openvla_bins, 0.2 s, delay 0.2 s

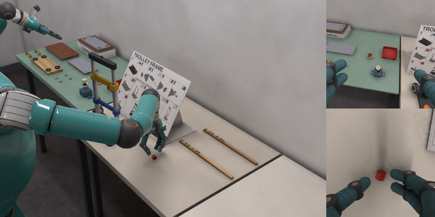R -40 167 1691, 4 89 46, 77 -32 55, 30, tips 0 -24 146, 12 23 147, -12 23 147. L -508 -340 1882, 56 26 79, 70 36 -61, 105, tips 0 62 146, 12 -60 146, -12 -60 146. Base. Camera 1823, -1 -86 -52

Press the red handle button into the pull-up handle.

128 134 132 128 127 127 62 128 128 128 128 128 128 128 128 128 128 128 128 128 128 128 212 128 128 128 128 128 128 128 128 128 128 128 128
